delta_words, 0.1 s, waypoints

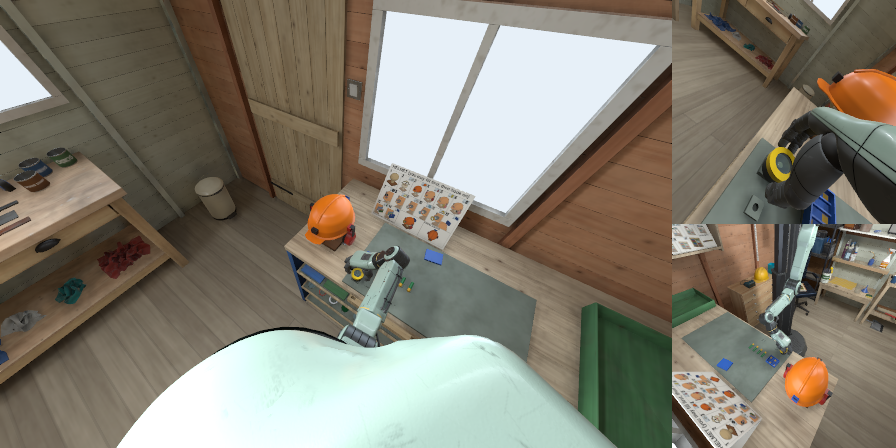R 98 920 444, 0 100 1, -84 -1 54, 60, tips 20 16 148, 31 95 150, 8 96 150, -13 48 80. Base. Head -36 52. Camera 980, 0 78 62, 100 0 0

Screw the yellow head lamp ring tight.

R right 0 tipnear 1 ccw 13 close 18t500507500i500493500m500493500r500500500 B500500500 E501500
